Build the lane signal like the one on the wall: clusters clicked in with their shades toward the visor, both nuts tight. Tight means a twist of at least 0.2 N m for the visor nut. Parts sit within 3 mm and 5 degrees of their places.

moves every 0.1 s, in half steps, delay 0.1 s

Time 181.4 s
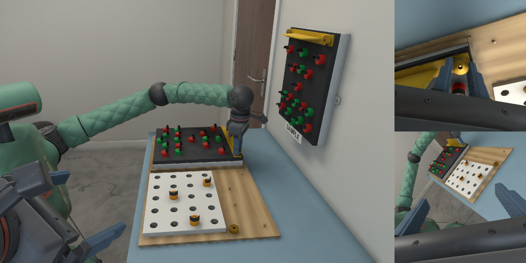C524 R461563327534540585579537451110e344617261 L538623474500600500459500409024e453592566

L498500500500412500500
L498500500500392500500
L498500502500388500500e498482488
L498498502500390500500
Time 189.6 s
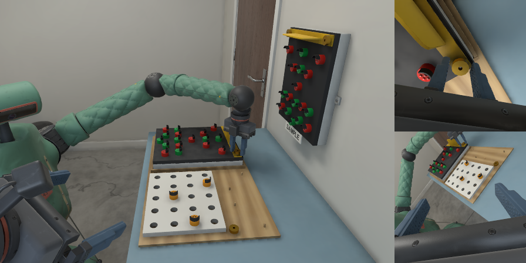C524 R461563327534540585579537451110e344617261 L538624474500600500581500441036e449580564

L498498502500390500500
L498496500500392500500
L496498502498396500500
L498496504500394498500
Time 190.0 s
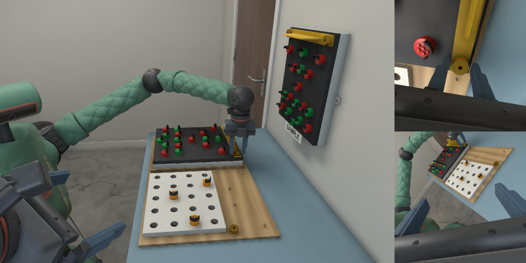C524 R461563327534540585579537451110e344617261 L538624474500600500599500515036e447575562

L498496502500392500500
L498496500500390500500
L498498500498390500500
L498496502500390498500
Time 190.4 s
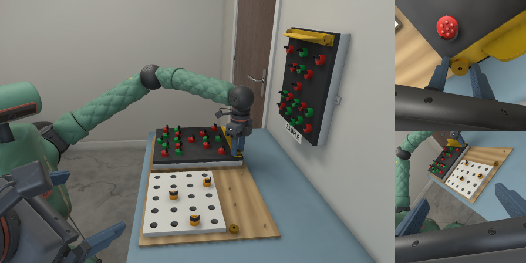C524 R461563327534540585579537451110e344617261 L538624474500600500560500580036e445570561

L496498502500388500500e494472474
L498496502500388500500
L498496502498390500500
L498496502498390500500e492472468
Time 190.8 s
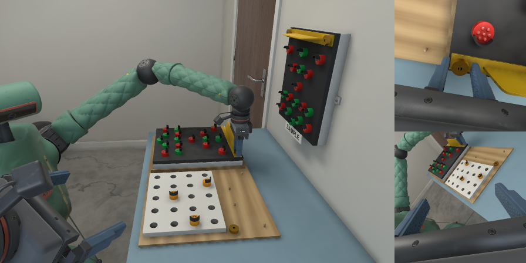C524 R461563327534540585579537451110e344617261 L538624474500600500485500599036e442563558

L498496502500388500500
L498496500500388500500
L498498502500388500500
L498498502500388500500e490468456
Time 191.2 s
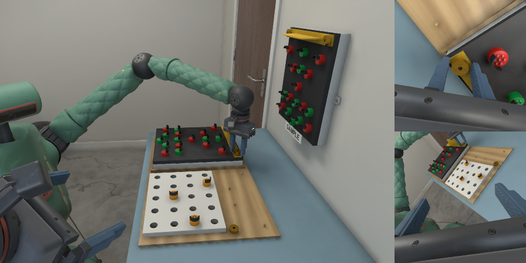C524 R461563327534540585579537451110e344617261 L538624474500600500418500558036e438556553

L498496502500388500500
L498494500500388500500
L498496502500390500500
L498498502500422500500
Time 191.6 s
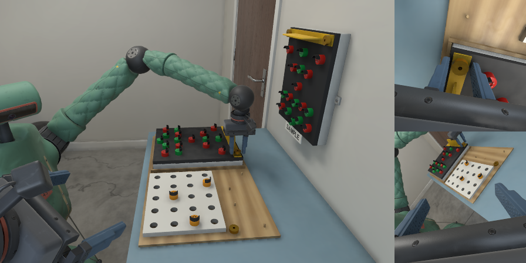C524 R461563327534540585579537451110e344617261 L538624474500600500402500481036e434548546

L498498502500466500500
L498498504500492500500
hold
L496496502500502500486
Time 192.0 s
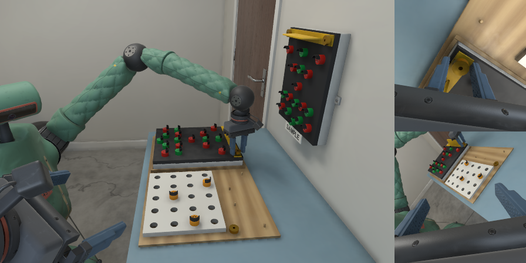C524 R461563327534540585579537451110e344617261 L538624474500600500410500456036e433545542

L496496500500532500500e524534520
L498496500500574500500
L500500504500604500500
L498500502500610500500
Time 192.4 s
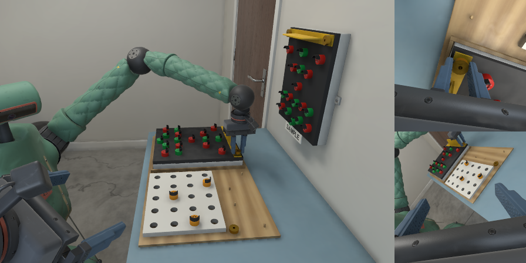C524 R461563327534540585578537451110e344617261 L538623474500600500401500489025e435549547

L498500502500610500500
L498500502500610500500
L498500502500590500500
L496500502500564500500
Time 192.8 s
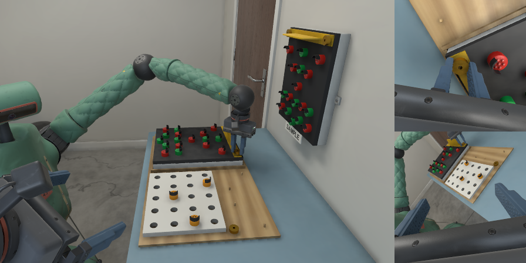C524 R461563327534540585578537451110e344617261 L538623474500600500421500562025e439558554

L496500502500544500500
L496500502500536500500
L496500502500536500500
L496500502500538500500
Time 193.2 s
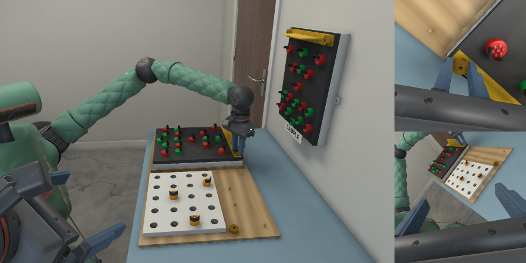C524 R461563327534540585579537451110e344617261 L538623474500600500445500583025e441562557

L496500502500558500500e516524496
L496500502500586500500
L496500502500604500500
L496500502500612500500e524540504
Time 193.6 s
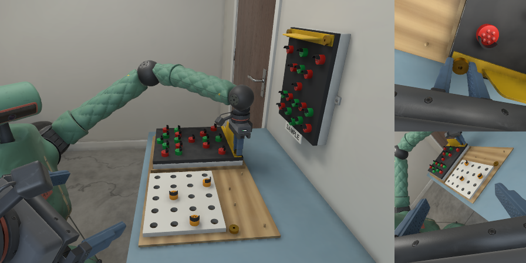C524 R461563327534540585579537451110e344617261 L538623474501600500491500600025e443565559

L496500502500610500500
L496500502500610500500
L496500502502608500500e522536498
L496500502502608500500e514520492
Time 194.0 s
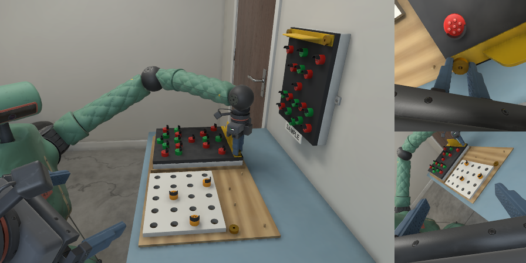C524 R461563327534540585579537451110e344617261 L538623474501600500564500577025e446572562

L496500502500610500500
L496500504500610500500e518528494
L498500504502612500500
L498500504502610500500
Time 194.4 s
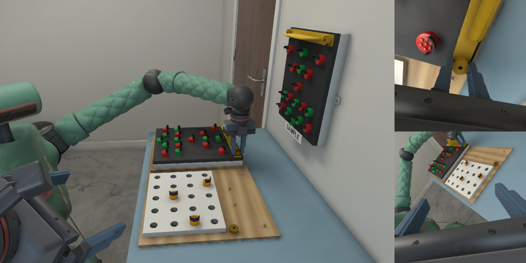C524 R461563327534540585579537451110e344617261 L538624474501600499599499510025e447576563

L498500504500594500500
L498500502500564500500e512518492
L498500504500544500500
L498500502502538500500
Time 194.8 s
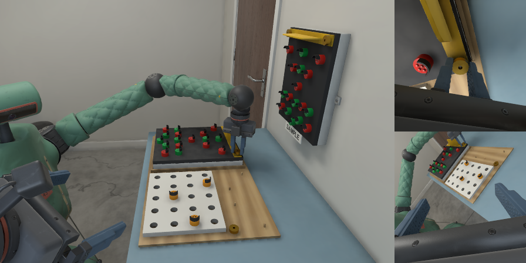C524 R461563327534540585579537451110e344617261 L538624474500600499588499453025e449581565

L498500504502536500500
L498500502500538500500
L498500502500556500500
L498500504502584500500
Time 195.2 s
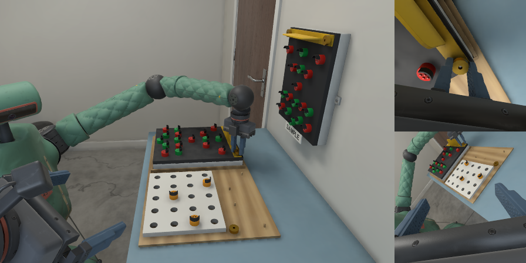C524 R461563327534540585579537451110e344617261 L538624474500600499572499431025e450583565

L498500504502602500500e514524490
L498500502500608500500
L498500502500610500500
L498500502502610500500e512522490
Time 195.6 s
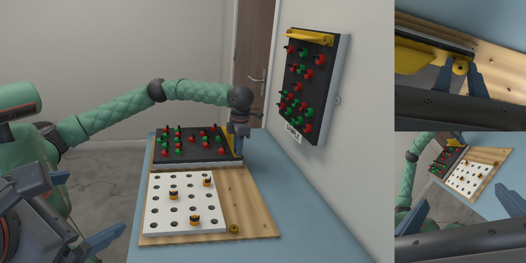C524 R461563327534540585579537451110e344617261 L538624474500600500508500400025e451587565

L498500502500584500500
L498500502500540500500
hold
hold
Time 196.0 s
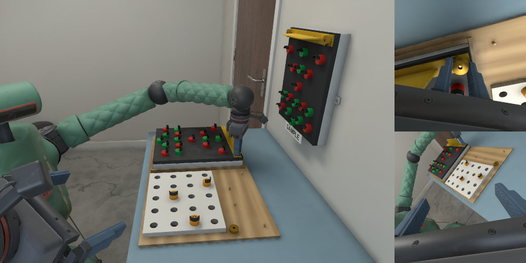C524 R461563327534540585579537451110e344617261 L538624474500600499462499408025e452590566

L498500502500456500511
L498500502500412500500
L498500502500392500500
L498498500500390500500e498478484
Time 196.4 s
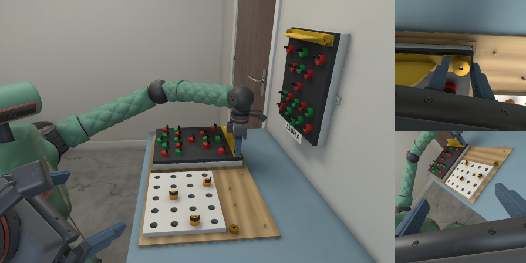C524 R461563327534540585579537451110e344617261 L538624474500600499501499400036e452589566

L496496500500392500500
L496494500500392500500
L498496502500390500500
L500496502500388500500e496478484
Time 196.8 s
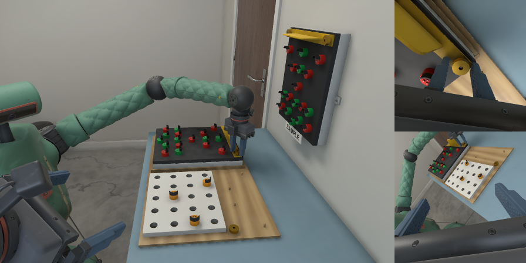C524 R461563327534540585579537451110e344617261 L538624474500600500572500430036e450584565

L498498502500392500500
L496496500500388500500
L498496502498390498500e496478484
L498498502498390498500
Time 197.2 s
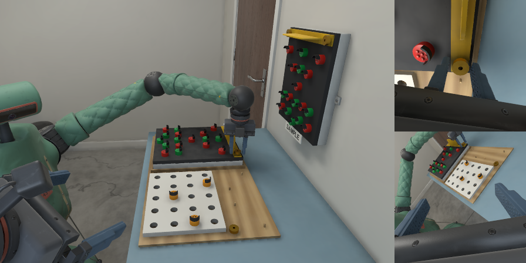C524 R461563327534540585579537451110e344617261 L538624474500600500600500502036e448579564

L498496502500390500500
L498498502500390500500e498476476
L498496502500388500500
L496496502498392500500
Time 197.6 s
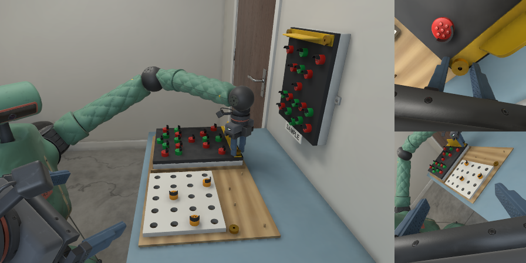C524 R461563327534540585578537451110e344617261 L538624474500600500569500572036e446573562

L498498502498390500500e494472474
L498498502500392500500
L498496500500388500500
L498496502500390500500
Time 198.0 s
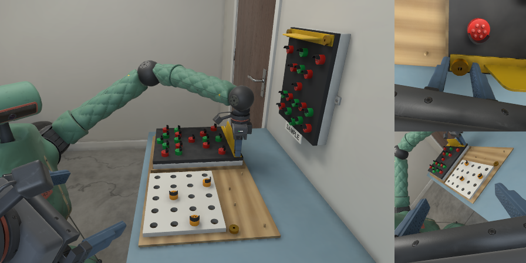C524 R461563327534540585579537451110e344617261 L538624474500600500496500600036e443565559

L498496502500392500500e494472468
L498496502500392500500
L498496500500390500500
L498496502500390500500e492470460
